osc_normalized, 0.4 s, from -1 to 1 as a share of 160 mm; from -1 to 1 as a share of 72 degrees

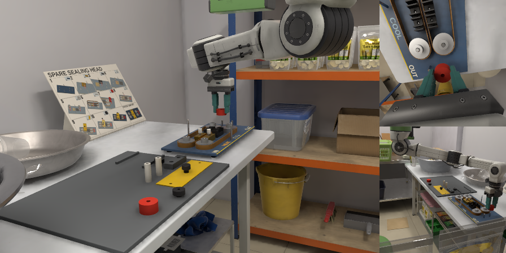R 753 -502 86, 0 0 -100, 100 1 0, 36. Base. Camera 206 779 348, 46 -86 -23, -88 -47 -4

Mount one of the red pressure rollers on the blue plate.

[-0.004, -0.026, -0.064, 0.000, 0.000, 0.000, 0.41, 0.000, 0.000, 0.000]
